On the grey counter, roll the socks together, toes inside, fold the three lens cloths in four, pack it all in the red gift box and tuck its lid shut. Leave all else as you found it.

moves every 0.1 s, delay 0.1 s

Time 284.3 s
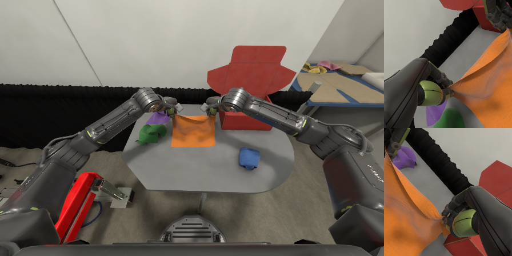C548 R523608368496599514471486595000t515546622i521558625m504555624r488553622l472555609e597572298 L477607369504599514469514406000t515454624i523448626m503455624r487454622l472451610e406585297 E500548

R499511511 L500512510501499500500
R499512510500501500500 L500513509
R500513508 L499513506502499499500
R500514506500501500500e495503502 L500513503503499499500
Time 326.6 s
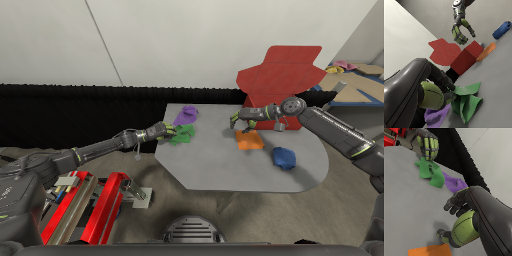C548 R555613351484598509415482549040t515520624i522574625m504574625r487575622l472576609e620574272 L476631359568562539435575493000t515461625i521446626m504447626r487453621l473451610e391585285 E500548

Lt500493499m500502499
Lt501484494i499510496m500505497
Lt502473489i498515494m501507496
Lt503469486i497517493m501509496
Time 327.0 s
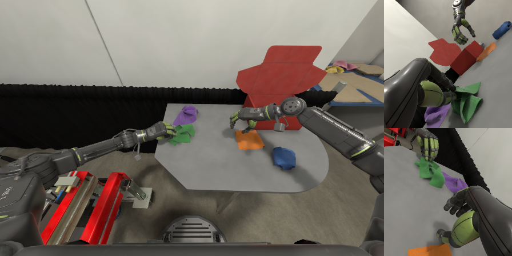C548 R555613351484598509415482549040t515520624i522574625m504574625r487575622l472576609e620574272 L476631359568562539435575493000t515461626i522448626m504449626r487453621l473451610e391585285 E500548

Lm501509496
hold
Li493511495
hold
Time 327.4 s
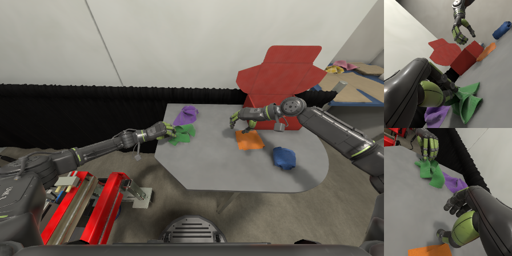C548 R555613351484598509415482549040t515520624i522574625m504574625r487575622l472576609e620574272 L476631359568562539435575493000t514456624i526453625m504449626r487453621l473451610e391585285 E500548

hold
Li498514493
hold
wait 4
L500498497498497501500
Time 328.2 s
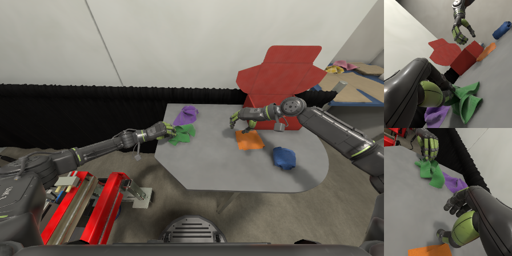C548 R555613351484598509415482549040t515520624i522574625m504574625r487575622l472576609e620574272 L476631359568562539435575493000t512456624i520450625m504449626r487453621l473451610e391585285 E500548

L501497495496493503500
L501494493495490505500
L502492491494488505500
L502490491493487505500
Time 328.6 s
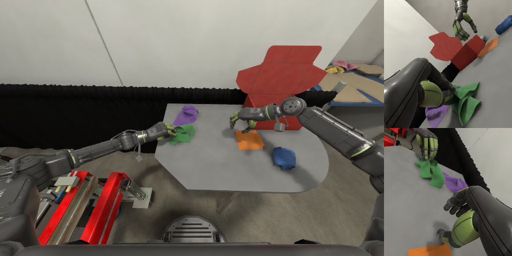C548 R555613351484598509415482549040t515520624i522574625m504574625r487575622l472576609e620574272 L476630357562567541433572484000t512456624i520450625m504449626r487453621l473451610e387584282 E500548

L502489492492487505500
L502488493492487505500
L503487493492487506500
L503487494492487506500
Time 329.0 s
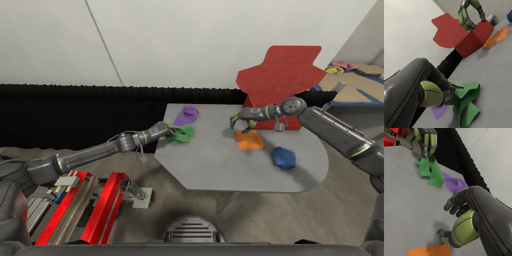C548 R555613351484598509415482549040t515520624i522574625m504574625r487575622l472576609e620574272 L477626354548576544433564463000t512456624i520450625m504449626r487453621l473451610e383582277 E500548

L503486495491487505500
L502485495491487505500
L502482496491487505500
L503480497489487505500
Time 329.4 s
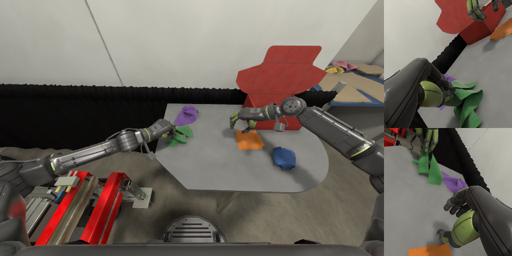C548 R555613351484598509415482549040t515520624i522574625m504574625r487575622l472576609e620574272 L477621352533585541437552442000t512456624i520450625m504450626r487453621l473451610e383582277 E500548

L503477497488486505500
L502476497488486505500
L502474498489487504500
L502473498491488504500
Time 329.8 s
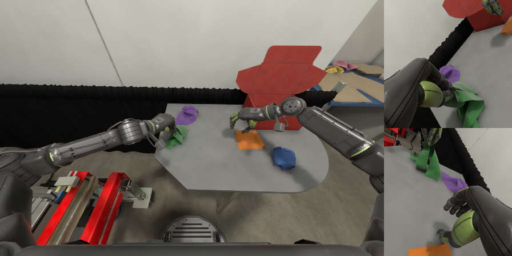C548 R555613351484598509415482549040t515520624i522574625m504574625r487575622l472576609e620574272 L478612350520593531448537423000t512456624i520450625m504450626r487453621l473451610e386578284 E500548

L502474498493489503500
L502474499495490503500
L501475500497491502500
L501474502499491502500
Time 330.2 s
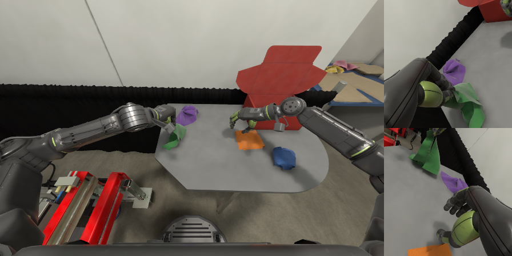C548 R555613351484598509415482549040t515520624i522574625m504574625r487575622l472576609e620574272 L479600349510597523461525411000t512456624i520450625m504450626r487453621l473451610e392572293 E500548

L501474503499491502500
L501474504499492501500
L501473505500492501500
L501472506500492501500
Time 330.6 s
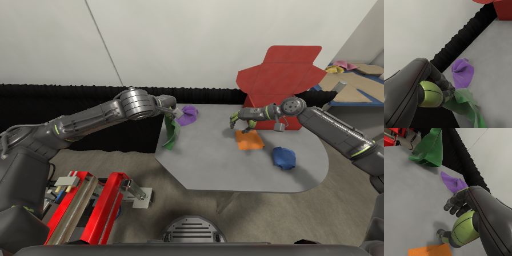C548 R555613351484598509415482549040t515520624i522574625m504574625r487575622l472576609e620574272 L479590351506597522471523407000t512456624i520450625m504450626r487453621l473451610e396568298 E500548

L501473507500493500500
L500472509501493499500
L500473509502494499500
L500477507502495499500
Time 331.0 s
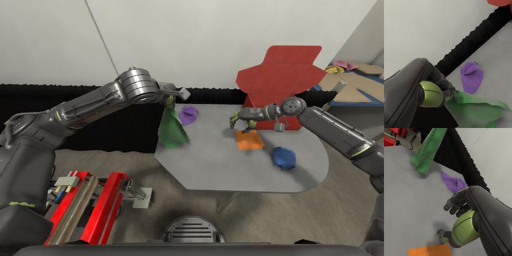C548 R555613351484598509415482549040t515520624i522574625m504574625r487575622l472576609e620574272 L480577355503597524482524405000t512456624i520450625m504450626r487453621l473451610e403561303 E500548

L499485504501497499500
L499492502501498499500
hold
L499499499
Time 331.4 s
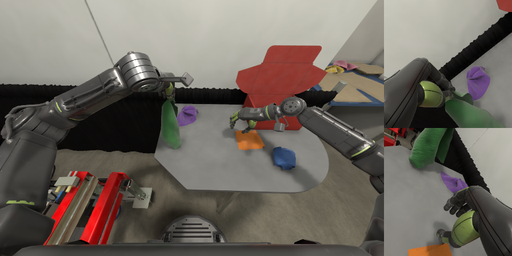C548 R555613351484598509415482549040t515520624i522574625m504574625r487575622l472576609e620574272 L480572357503597525486525404000t512456624i520450625m504450626r487453621l473451610e404560304 E500548

hold
hold
hold
hold
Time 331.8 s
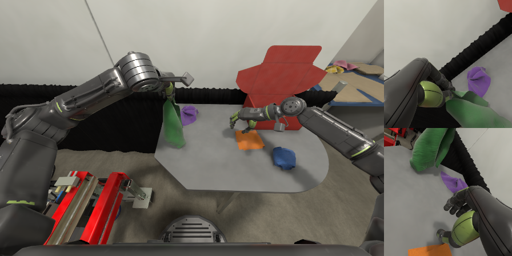C548 R555613351484598509415482549040t515520624i522574625m504574625r487575622l472576609e620574272 L480572357503597526486526404000t512456624i520450625m504450626r487453621l473451610e404560304 E500548

hold
hold
hold
hold
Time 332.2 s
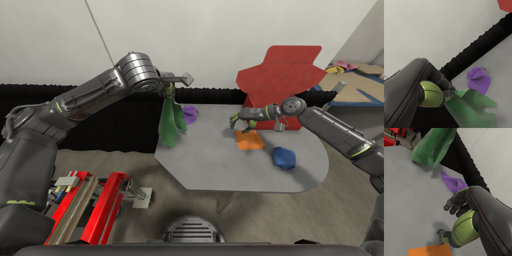C548 R555613351484598509415482549040t515520624i522574625m504574625r487575622l472576609e620574272 L480572357503597526486526404000t512456624i520450625m504450626r487453621l473451610e404560304 E500548

hold
hold
hold
hold
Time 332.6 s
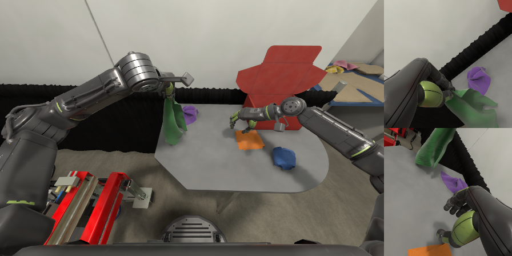C548 R555613351484598509415482549040t515520624i522574625m504574625r487575622l472576609e620574272 L480572357503597526486526404000t512456624i520450625m504450626r487453621l473451610e404560304 E500548

hold
hold
hold
hold
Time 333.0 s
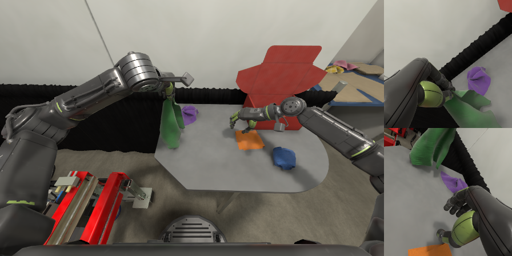C548 R555613351484598509415482549040t515520624i522574625m504574625r487575622l472576609e620574272 L480572357503597526486526404000t512456624i520450625m504450626r487453621l473451610e404560304 E500548

hold
hold
hold
hold
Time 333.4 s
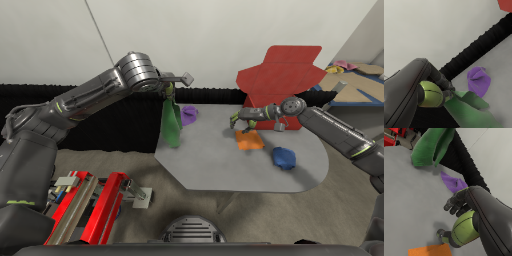C548 R555613351484598509415482549040t515520624i522574625m504574625r487575622l472576609e620574272 L480572357503597526486526404000t512456624i520450625m504450626r487453621l473451610e404560304 E500548

hold
hold
hold
hold
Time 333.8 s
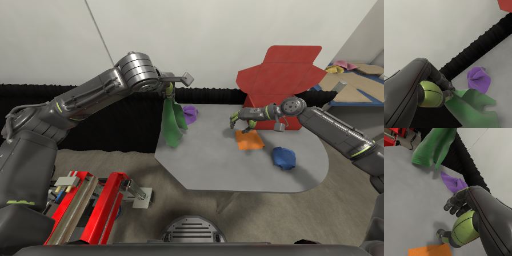C548 R555613351484598509415482549040t515520624i522574625m504574625r487575622l472576609e620574272 L480572357503597526486526404000t512456624i520450625m504450626r487453621l473451610e404560304 E500548

hold
hold
hold
hold
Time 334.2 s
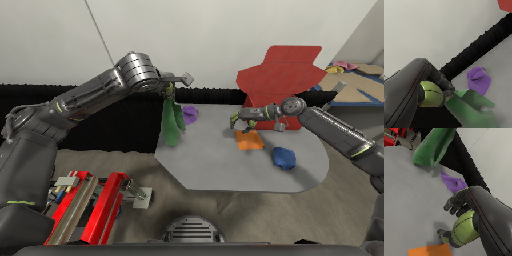C548 R555613351484598509415482549040t515520624i522574625m504574625r487575622l472576609e620574272 L480572357503597526486526404000t512456624i520450625m504450626r487453621l473451610e404560304 E500548

hold
hold
hold
hold
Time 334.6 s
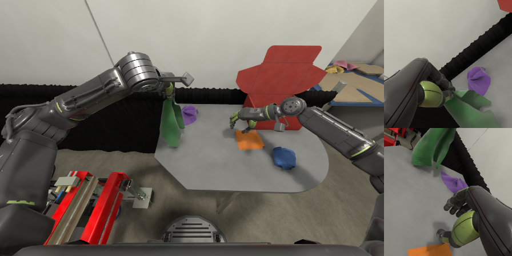C548 R555613351484598509415482549040t515520624i522574625m504574625r487575622l472576609e620574272 L480572357503597526486526404000t512456624i520450625m504450626r487453621l473451610e404560304 E500548

hold
hold
hold
hold
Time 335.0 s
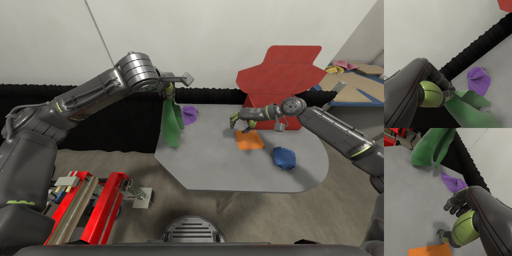C548 R555613351484598509415482549040t515520624i522574625m504574625r487575622l472576609e620574272 L480572357503597526486526404000t512456624i520450625m504450626r487453621l473451610e404560304 E500548

hold
hold
hold
hold
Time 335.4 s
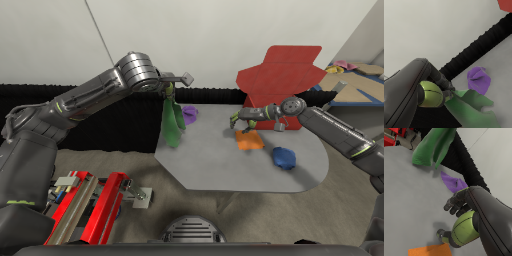C548 R555613351484598509415482549040t515520624i522574625m504574625r487575622l472576609e620574272 L480572357503597526486526404000t512456624i520450625m504450626r487453621l473451610e404560304 E500548

hold
hold
hold
hold
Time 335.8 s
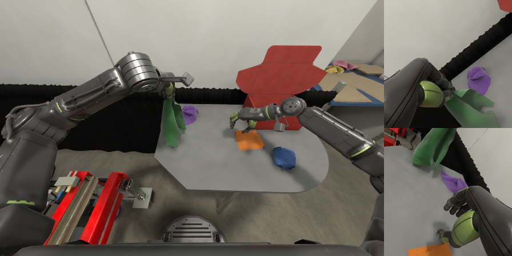C548 R555613351484598509415482549040t515520624i522574625m504574625r487575622l472576609e620574272 L480572357503597526486526404000t512456624i520450625m504450626r487453621l473451610e404560304 E500548

hold
hold
hold
hold
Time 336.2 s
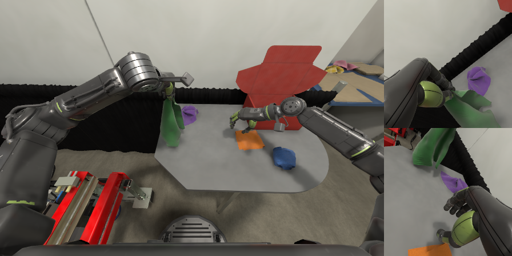C548 R555613351484598509415482549040t515520624i522574625m504574625r487575622l472576609e620574272 L480572357503597526486526404000t512456624i520450625m504450626r487453621l473451610e404560304 E500548

hold
hold
hold
hold
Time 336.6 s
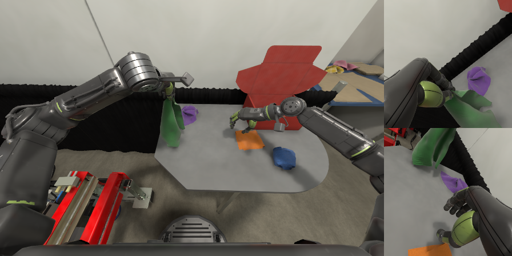C548 R555613351484598509415482549040t515520624i522574625m504574625r487575622l472576609e620574272 L480572357503597526486526404000t512456624i520450625m504450626r487453621l473451610e404560304 E500548

hold
hold
hold
hold
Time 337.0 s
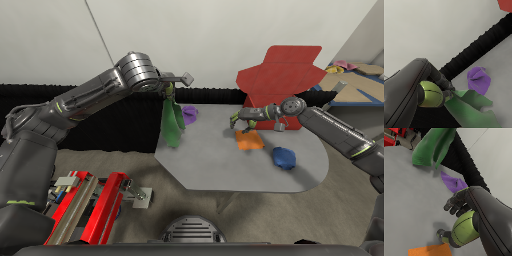C548 R555613351484598509415482549040t515520624i522574625m504574625r487575622l472576609e620574272 L480572357503597526486526404000t512456624i520450625m504450626r487453621l473451610e404560304 E500548

hold
hold
hold
hold
R496499500498502503500
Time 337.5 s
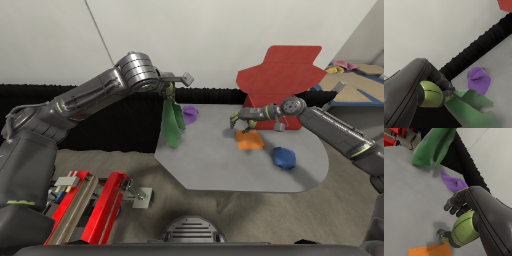C548 R555613351484598509415482549040t515520624i522574625m504574625r487575622l472576609e620574272 L480572357503597526486526404000t512456624i520450625m504450626r487453621l473451610e404560304 E500548

R492499501496504506500l500501500
R488499503494506508500
R485500504492508510500t500499500i499501500
R483500504492509512500
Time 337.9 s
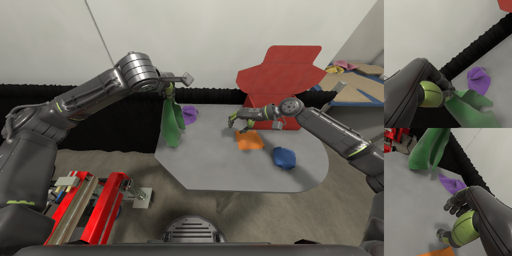C548 R551613352475597503420478556040t515520624i522574625m504574625r487575622l472577609e618576274 L480572357503597526486526404000t512456624i520450625m504450626r487453621l473451610e404560304 E500548

R482501504492509512500m500501500r500501500
R482501504492509511500
R482501504492509511500
R481502504492509512500
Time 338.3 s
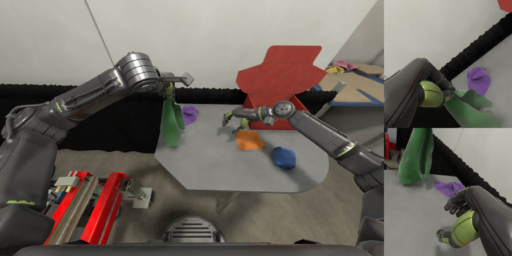C548 R544614353461592497431473568041t515519624i521575625m504575625r487576622l472577609e617579275 L480572357503597526486526404000t512456624i520450625m504450626r487453621l473451610e404560304 E500548

R481503504492509512500t500499500l500501500
R480502505492509512500
R480502505492509511500i500501500m500501500r500501500
R480503504492509511500
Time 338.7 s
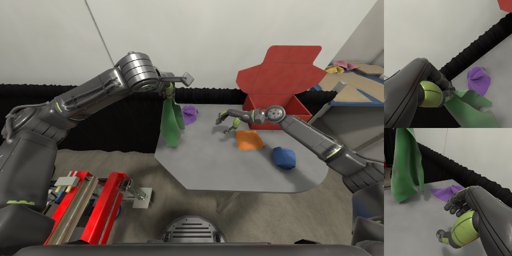C548 R535615356444583492447471580042t514518624i521575625m504575625r487576622l472578609e614584276 L480572357503597526486526404000t512456624i520450625m504450626r487453621l473451610e404560304 E500548

R479504504492509512500l500501500
R478504504492508512500e491509505
R479503505492509511500
R478503505492509511500
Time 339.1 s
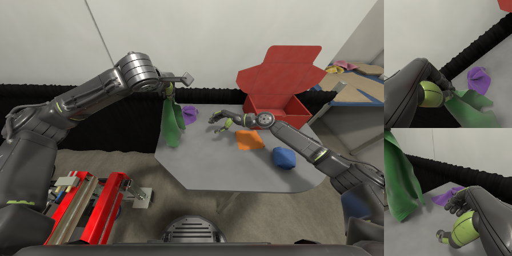C548 R526617358430570491462474589043t514518624i521576625m504576625r487577622l472579609e610588278 L480572357503597526486526404000t512456624i520450625m504450626r487453621l473451610e404560304 E500548

R477505505492509512500
R477506505492509512500
R476506505492509511500
R475507505492509511500
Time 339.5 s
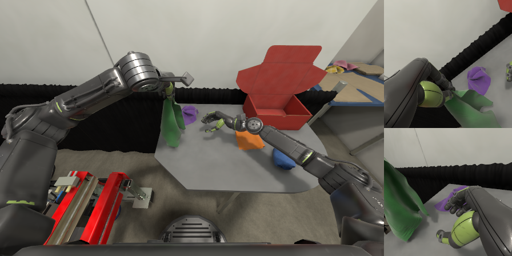C548 R516618361417556493479480596043t514518624i521576625m504576625r487577622l472579609e605593280 L480572357503597526486526404000t512456624i520450625m504450626r487453621l473451610e404559304 E500548

R474507506492509511500
R473509506492508512500
R474508506492508511500
R479507504493507509500
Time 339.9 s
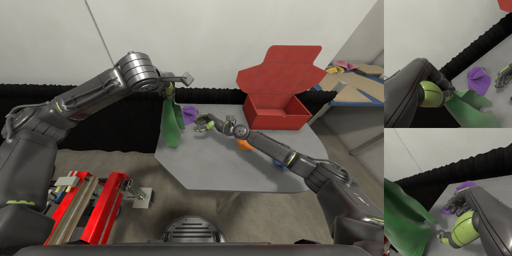C548 R505621364408540499494490599043t514518624i521576625m504576625r487577622l472579609e598597283 L480572357503597526486526404000t512456624i520449625m504450626r487453621l473451610e404559304 E500548

R486503503496505506500
R493502501
hold
hold
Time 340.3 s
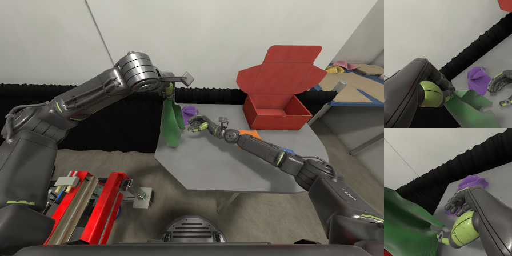C548 R498624366405531503502497600043t514518624i521576625m504576625r487577622l472579609e594597286 L480572357503597526486526404000t512456624i519449626m504450626r487453621l473451610e405559304 E500548

hold
R487494495500499500500t501503500m500499500r500499500l501499500e501472520
R484494494500499498500t501508499i500497500m500497499e500448535
R499499500500503495500t501503500i500499501m500499500r500496500l500496500e499440534
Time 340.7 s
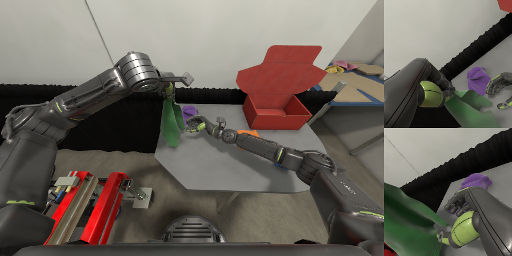C548 R494623365405531502501497600042t515519624i521576625m504576625r487576622l472578609e594593290 L480572357503597526486526404000t512456624i519449626m504450626r487453621l473451610e404560304 E500548

R505503501499505492500t500501500m500498500r500497500l500497500
R499502500499505490500t500502500i500499500r500494500l500494500
R492501498499504491500t500500501i500497500m500498500r500497500l500497500
R491501499500503494500t500501500m500499500r500496500l500496500
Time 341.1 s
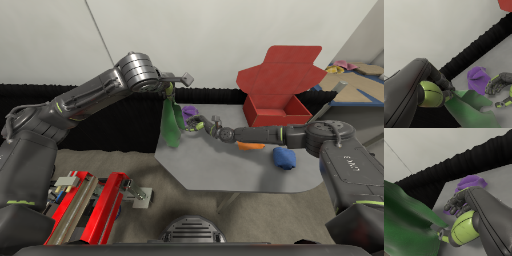C548 R495624366409542508508497600036t515523624i521574625m504574625r487572622l472574609e592570302 L480572357503597526486526404000t512456624i519449626m504450626r487453621l473451610e404560304 E500548

R491501499500501497500t500507498i500494499m500497499r500497500l500497500
R491501499t500504500i500494500m500495500r500495500l500495500
R491500499
R491501498t500500501i500497500m500496500r500497500l500497500
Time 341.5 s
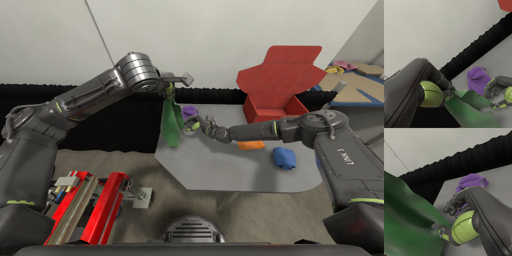C548 R491625366411545510509497600026t515528624i521568625m504570625r487567622l472569609e587565306 L480572357504597526486526404000t512456624i519449626m504450626r487453621l473451610e405560304 E500548

R492500498t500502500i500497500m500496500
R494500499t500504499i500497499m500499500
Rt500501500i501498500m500499500
R499499499t500505499i500497500m500499500
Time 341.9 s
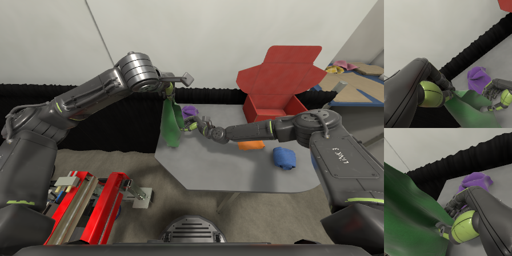C548 R488625366411545510509497600021t515529624i521564625m504566625r487565622l472567609e584565307 L480572357504597526486526404000t512456624i519449626m504450626r487453621l473451610e405560304 E500548

Rt500500501i500500501
Rt500505499i500498500
Rt500500501m500497500r500497500l500497500
Rt500502499i500497499m500499500
Rt500499501i500499500m500498500
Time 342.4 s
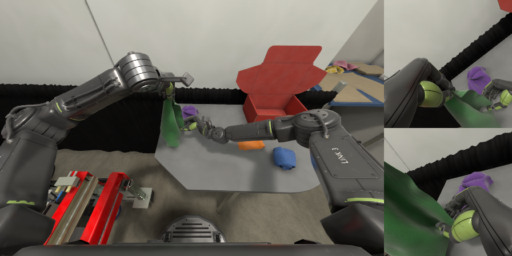C548 R488625366411545510509497600016t515532624i521562625m504564625r487564622l472566609e584565307 L480572357504597526486526404000t512456624i519449626m504450626r487453621l473451610e405560304 E500548

Rt500502500i500499500
Rt500508498i500496499m500498499
Rt500501500i500499500m500500501
Rt500505499i500498500m500499500r500495500l500495500
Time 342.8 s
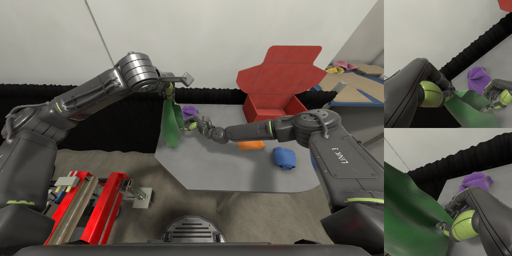C548 R488625366411545510509497600010t515536623i521559625m504562625r487562622l472564609e584565307 L480572357504597526486526404000t512456624i519449626m504450626r487453621l473451610e405560304 E500548

Rt500498502m500496501r500497500l500497500
Rt500501500i500499500m500499500r500495500l500495500
Rt500498501m500498500r500500499l501500500
Rt500504499i500498500m500499499r500496500l500496500
Rt501509497i500495499m500497499
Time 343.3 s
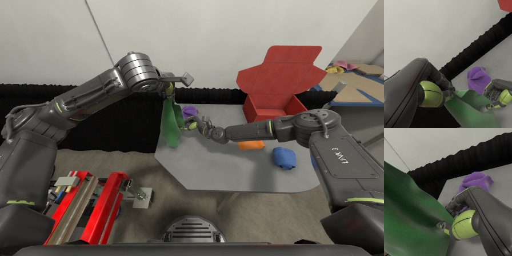C548 R488625366411545510509497600008t515536624i521558625m504561625r487558622l472559609e584565307 L480572357504597526486526404000t512456624i519449626m504450626r487453621l473451610e405560304 E500548

Rt501514495i500493498m500496499
Rt501512496i500494498m500496499r500498500
Rl500499500
hold
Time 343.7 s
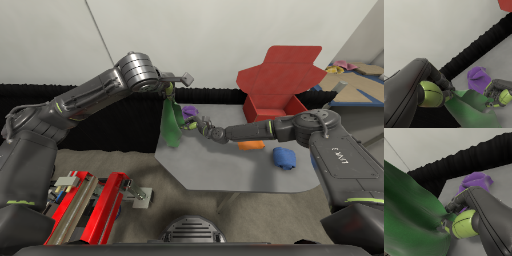C548 R488625366411545510509497600000t516543622i521556625m504557624r487554622l472556609e584565307 L480572357504597526486526404000t512456624i519449626m504450626r487453621l473451610e405560304 E500548

Rt501509497i499494498m500498499r500499500l501499500
Ri499493498m500497499l501499500
Rr500499500
Rr500499500l500499500
